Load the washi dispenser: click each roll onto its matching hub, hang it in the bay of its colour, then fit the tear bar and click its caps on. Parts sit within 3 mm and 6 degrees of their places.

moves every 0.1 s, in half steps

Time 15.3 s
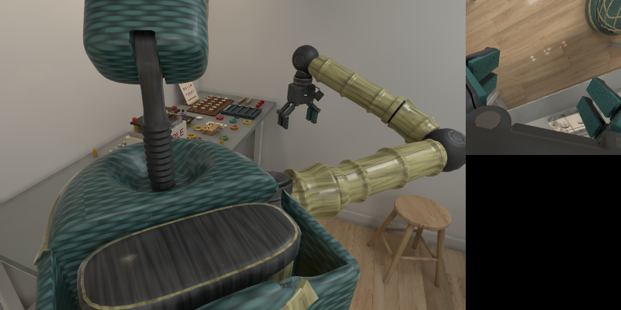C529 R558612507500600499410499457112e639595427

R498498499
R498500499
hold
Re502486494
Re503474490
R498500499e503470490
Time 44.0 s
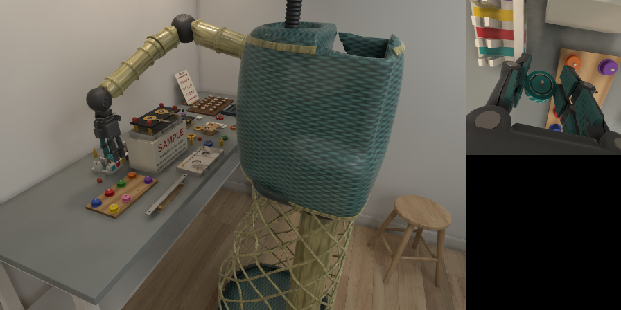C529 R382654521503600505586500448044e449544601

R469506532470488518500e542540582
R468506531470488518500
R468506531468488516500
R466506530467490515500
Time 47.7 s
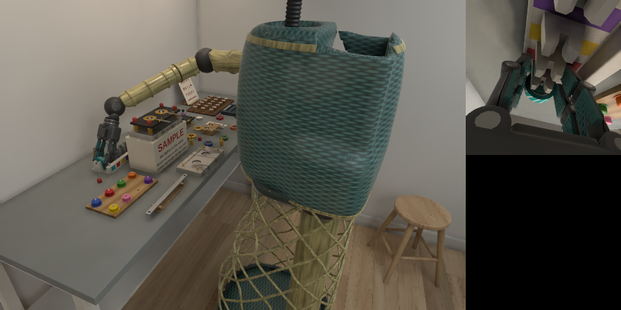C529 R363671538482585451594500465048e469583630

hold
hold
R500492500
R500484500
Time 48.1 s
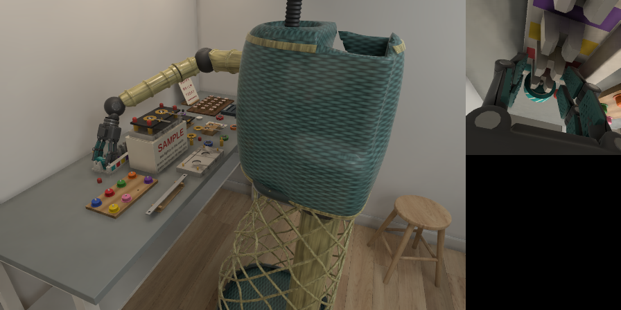C529 R363670538482585451594500465054e469583630

R500472500e502492504
R501462498e502482507
R506450509504500498508e505468511
R514438525508500496500e513456517
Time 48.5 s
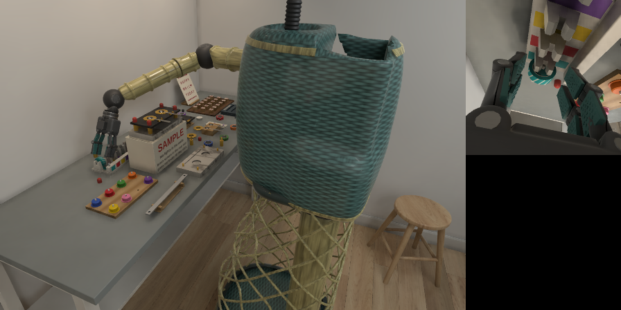C529 R363661539482586453594500465062e470579631

R524440545512498497500
R533454566516498495500
R543472581519496491500
R544474592521496491500e538456533
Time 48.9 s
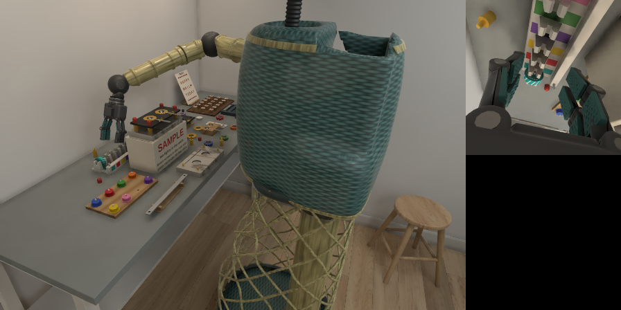C529 R371652554487592464594500467062e476566638

R549480595523496492500e542462533
R549482595523496492500e540460529
R550484598523496492500e542458528
R551488597523496492500e544458527
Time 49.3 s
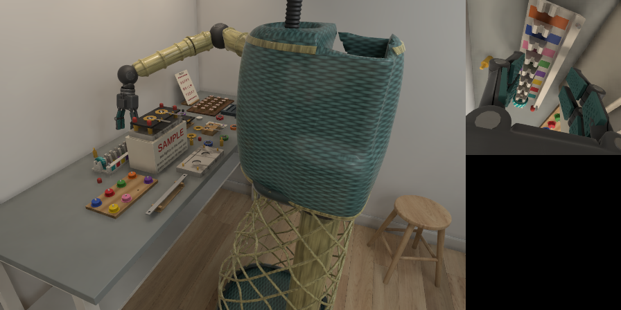C529 R382648576493598479595501470062e486557645

R551492597524496490500e546462526
R554492596524498490500e542470523
R557492596524498490500e547468524
R559492592525496493500e548468523
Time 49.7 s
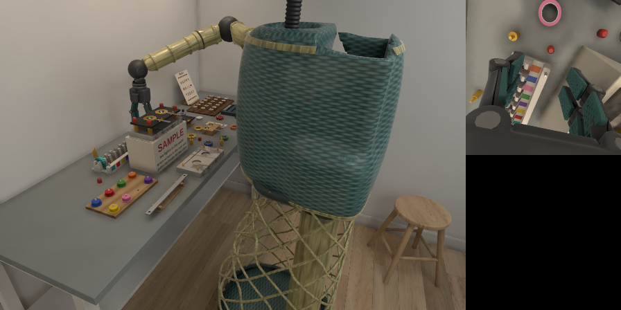C529 R395646597499600496596500472062e496550650

R561496589525496493500e546474521
R565498587526496492500e549474521
R569498585526498492500e546478519
R573502583526498492500e550482519
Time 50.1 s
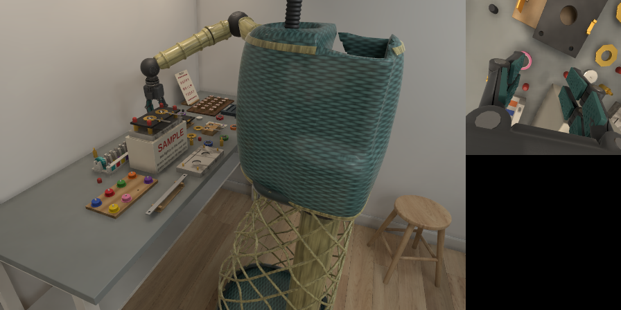C529 R409646616503599515597501474062e508545655

R576502580528496493500e553480519
R579504578528496493500e550486517
R579504575528498493500e550490517
R581504576528498493500e553492516
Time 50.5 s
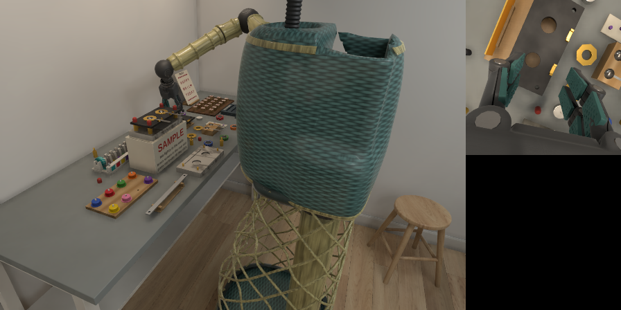C529 R426647633507594534597501477062e520542660

R583506573528498493500e554494514
R583508570528498493500e554498514
R583508570529498491500e554502514
R584508571529498491500e557502514
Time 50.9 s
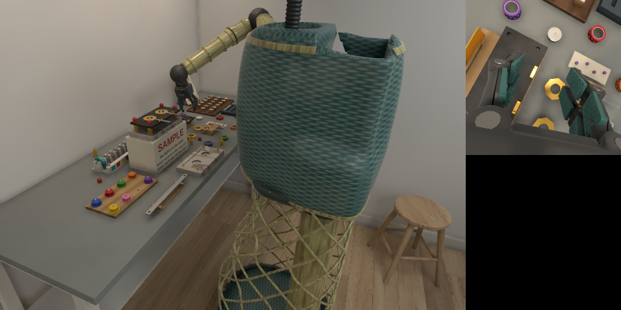C529 R445648649511584553598500479062e533541663

R584512571528498493500e559504514
R583512570528498493500e559510514
R584516568529498494500e558518512
R584520568529498494500e555518510
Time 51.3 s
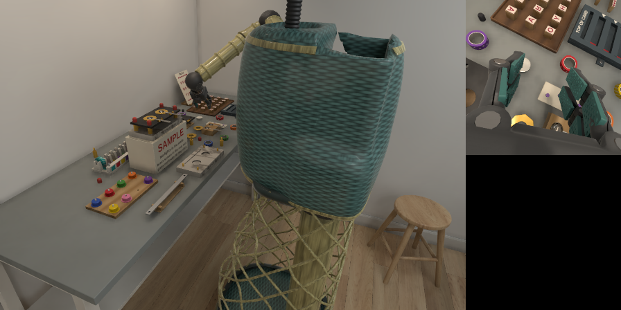C529 R463651664513572569598500481062e547544666

R579524565526498494500e553518509
R573528563526498494500e544522507
R564530554524498495500
R553528543518498496500
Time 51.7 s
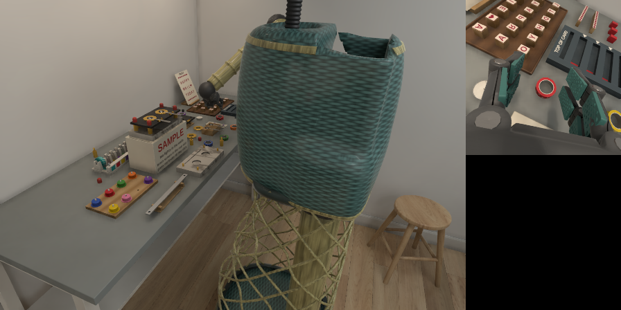C529 R478657677514558580599500483062e557548667

R538524530514498498500
R526516519511500498500
R515508511
R505502504
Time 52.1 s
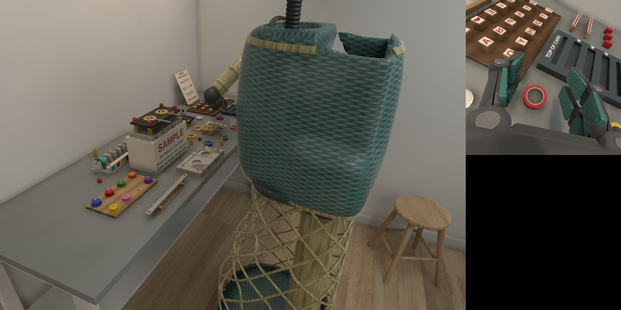C529 R483660681514553583599500483062e559550668

hold
hold
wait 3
R498498499
Re500506500
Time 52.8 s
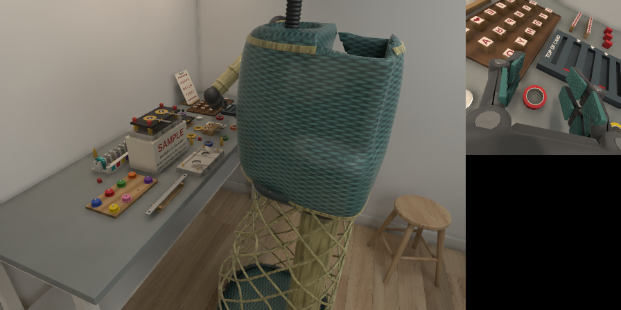C529 R483660681514553583599500483062e559550668

hold
hold
R502516501
R502534501
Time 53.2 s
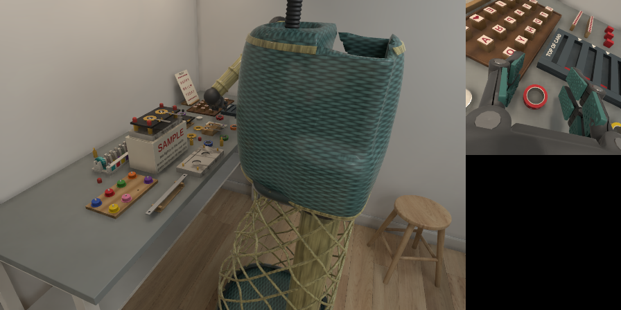C529 R483662681514553583599500483062e559551668

R502548501e474522501
R502552501
R503544500
R501528498
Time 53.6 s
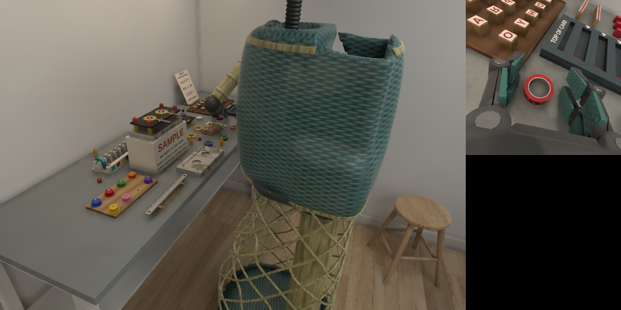C529 R483673682514553584599500483062e552555668

R500512497
R500502497
hold
R500500500500500500469
hold
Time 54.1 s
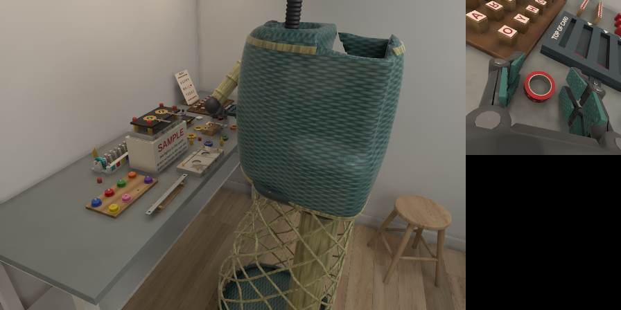C529 R484674681514553584599500483061e551555668

hold
hold
hold
hold
R500490497
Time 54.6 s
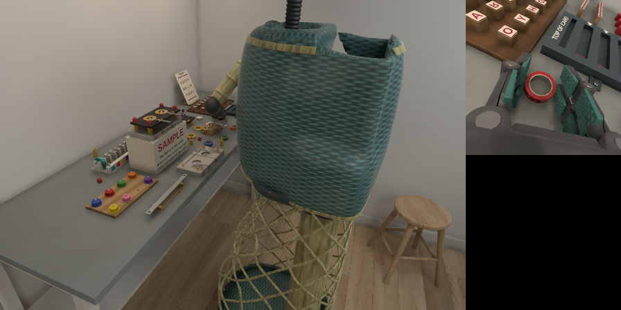C529 R484674681514553584599500483044e551555668

R500480497
R499468492500498500500e522490501
R496456485500494500500e532486501
R490440473500492500500e524476498
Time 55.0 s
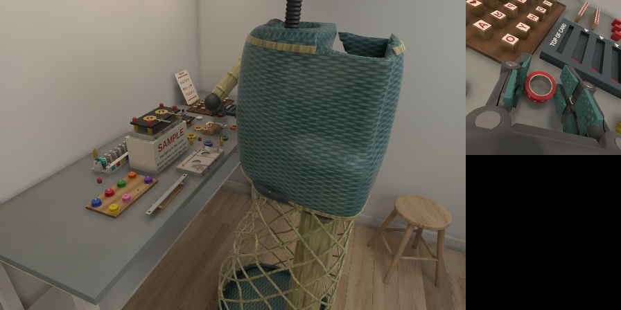C529 R483667680512553584599500485044e556553668

R483432455501490498500e517474497
R475430440501490498500e502474497
R470432429502490501500e480470493
R463436421502488501500e466466492
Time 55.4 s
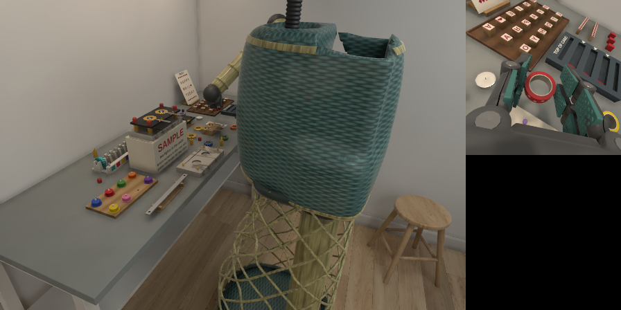C529 R478652668505553584600501493044e556546667

R461442417501488498500
R459446413501488498500e427440481
R459450411500488500500e403418467
R459452413500490500500e401418460
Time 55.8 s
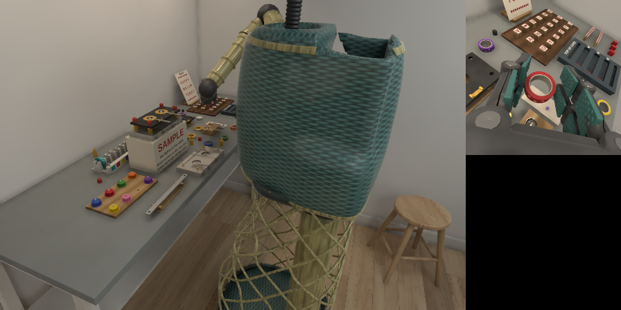C529 R469641650497553585600501503044e541534663

R459452413498490499500e415440463
R459454413498490499500e429460468
R460454412500490500500e431468469
R459456411500490500500e429470465
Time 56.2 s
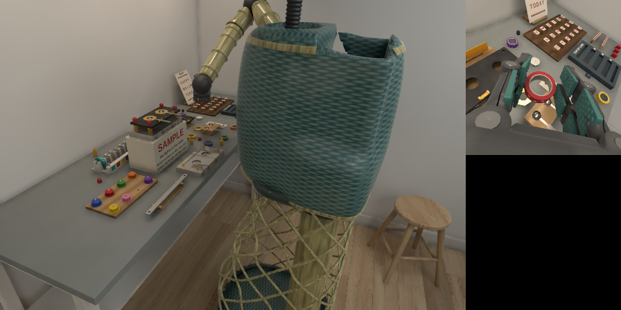C529 R461630631491553584599500511044e525523655

R457456409500488500500e428470460
R457458409500488500500e427470457
R458458408500488500500e427472454
R458460408500488500500e428474450
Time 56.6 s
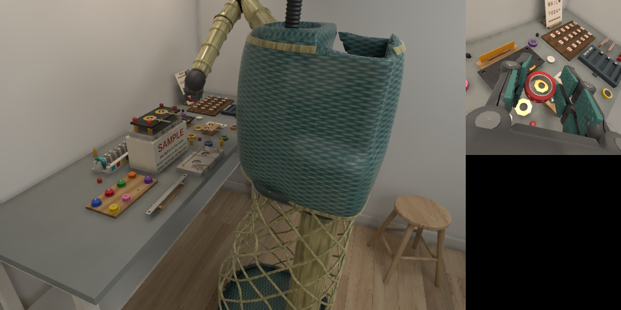C529 R451621611483553583598500520044e508517646

R458462408500488500500e430474447
R457464407500488500500e431478445
R456468404500488500500e427458427
R458472405500488500500e428440405
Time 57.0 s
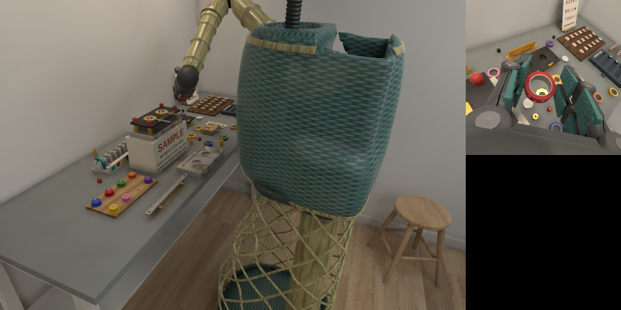C529 R442613590476553581596500528044e492510633

R459474406500488500500e435436398
R459478406500488500500e442436396
R458482408498488499500e447458407
R458486405498488499500e449482421
